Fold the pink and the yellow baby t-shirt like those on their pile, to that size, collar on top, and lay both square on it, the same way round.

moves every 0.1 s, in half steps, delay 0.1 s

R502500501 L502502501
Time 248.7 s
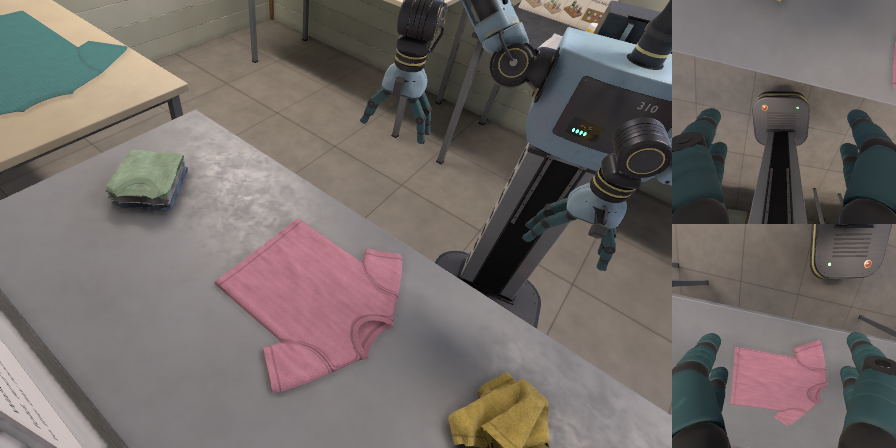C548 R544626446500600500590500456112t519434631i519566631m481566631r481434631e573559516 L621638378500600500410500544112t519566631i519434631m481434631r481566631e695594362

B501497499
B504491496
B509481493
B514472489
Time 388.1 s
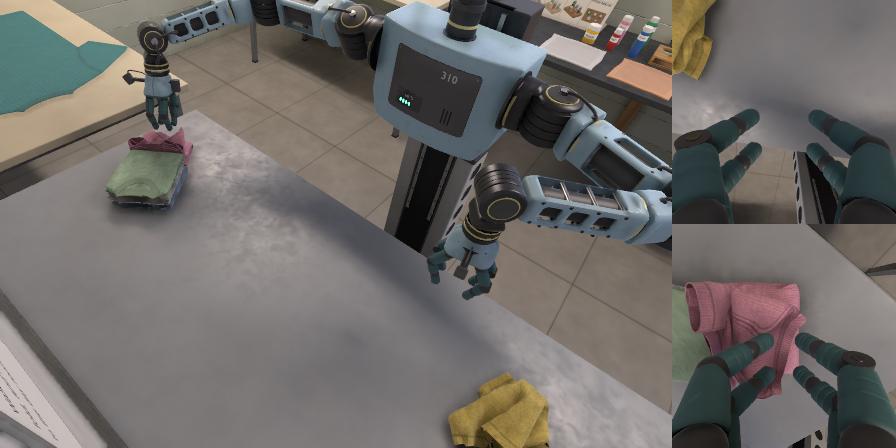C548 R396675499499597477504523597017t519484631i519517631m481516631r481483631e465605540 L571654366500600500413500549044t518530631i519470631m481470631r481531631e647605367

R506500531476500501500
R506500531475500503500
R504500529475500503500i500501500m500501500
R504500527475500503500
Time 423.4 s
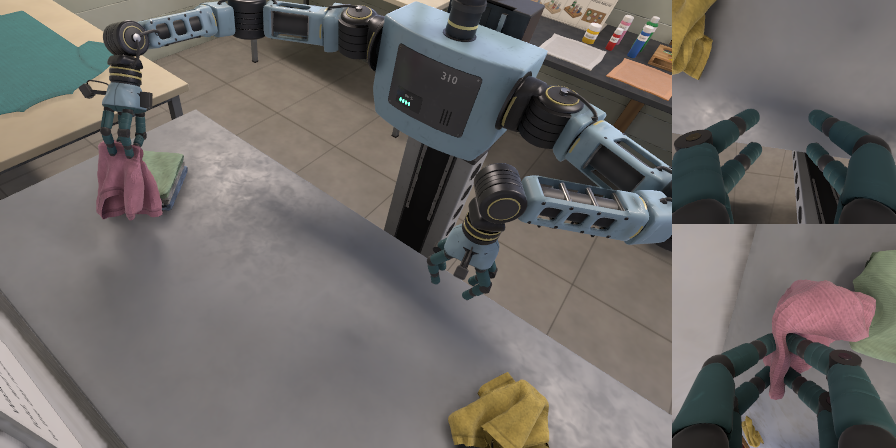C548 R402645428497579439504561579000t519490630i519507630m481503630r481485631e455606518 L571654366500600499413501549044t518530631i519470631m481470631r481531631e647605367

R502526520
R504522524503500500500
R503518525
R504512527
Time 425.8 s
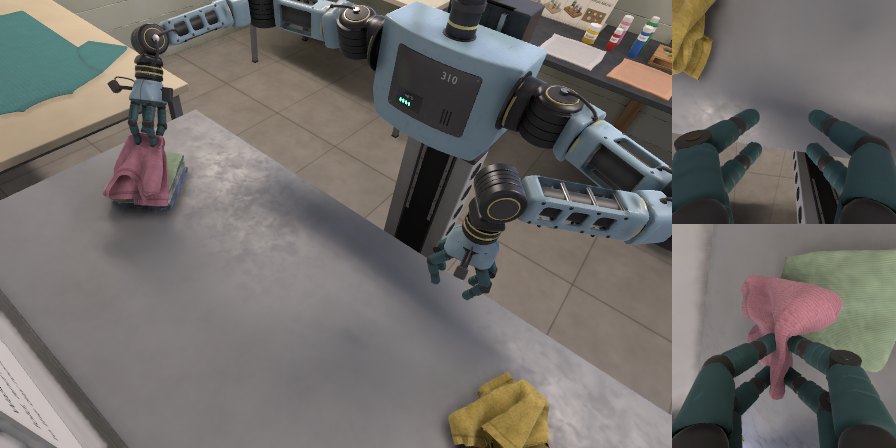C548 R403657455497581441504559580000t519490630i519507630m481503630r481485631e463606536 L571654366500600500413500549044t518530631i519470631m481470631r481531631e647605367

hold
hold
hold
hold
hold
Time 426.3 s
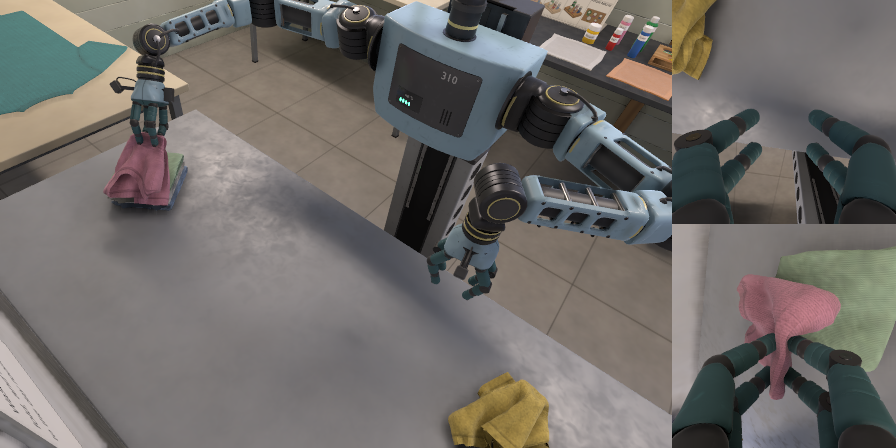C548 R403658456497581441504559581000t519490630i519507630m481503630r481485631e463606537 L571654366500600500413501549044t518530631i519470631m481470631r481531631e647605367

R500504503
R502506504502500501500
R502512510503500500500
R503516515
R502520520504500501500
R502522523504498501500
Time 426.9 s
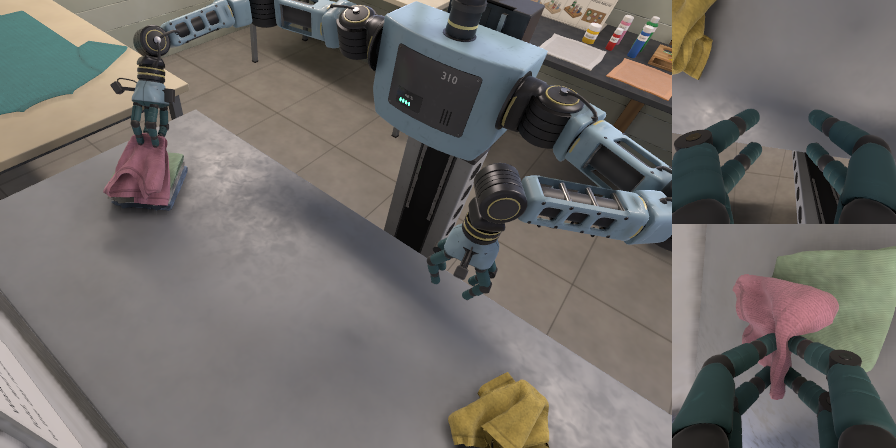C548 R403659457497581442504558581000t519490630i519507630m481503630r481485631e463606538 L571654366500600500413500549044t518530631i519470631m481470631r481531631e647605367

R502526523506498499500
R504528524506500499500
R502528523506500499500
R502528523507500501500
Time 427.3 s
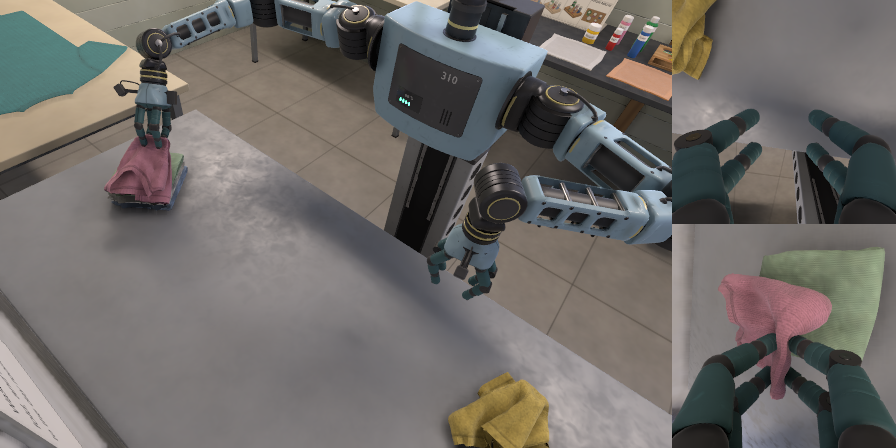C548 R403663460498583444503556583000t519490630i519507630m481503630r481485631e464606538 L571654366500600500413500549044t518530631i519470631m481470631r481531631e647605367

R502526520507500501500
R503526518507500501500
R502526517507500501500
R502528517508500499500
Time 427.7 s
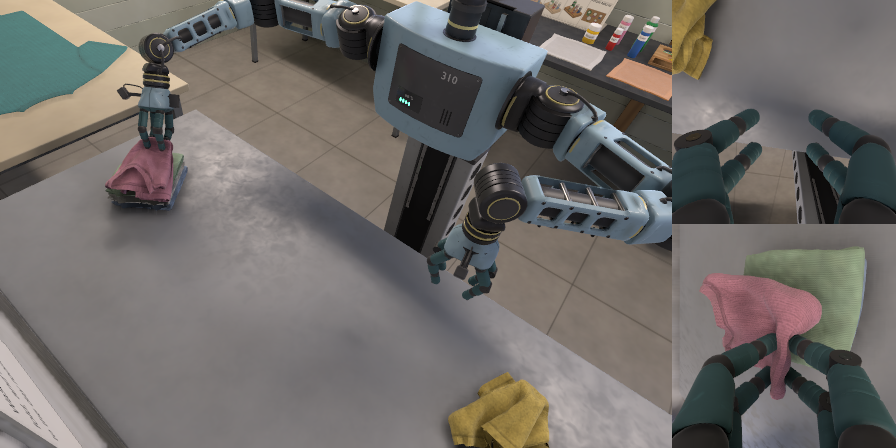C548 R403667464497584447503553584000t519490630i519507630m481503630r481485631e464606539 L571654366500600500413500549044t518530631i519470631m481470631r481531631e647605367

R502528517508500499500
R503528515508500499500
R503526513508500499500
R503522513
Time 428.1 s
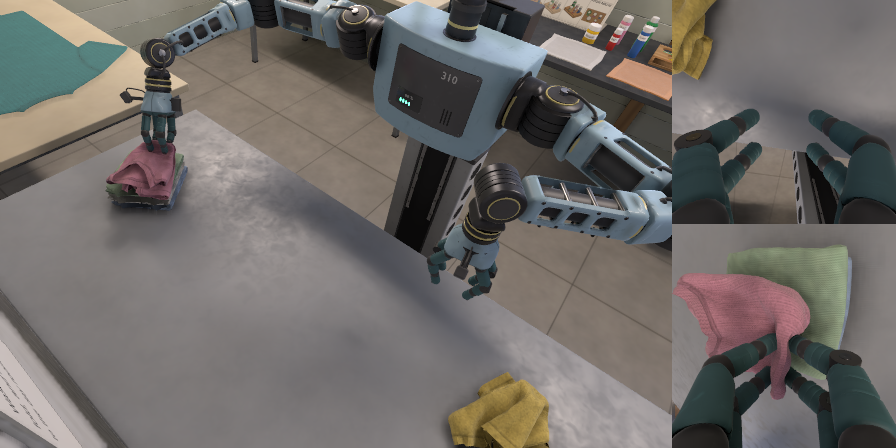C548 R403671466498587450503550587000t519490630i519507630m481503630r481485631e464606539 L571654366500600500413500549044t518530631i519470631m481470631r481531631e647605367

R502518510506500499500
R502514507m500454444
hold
R500506503
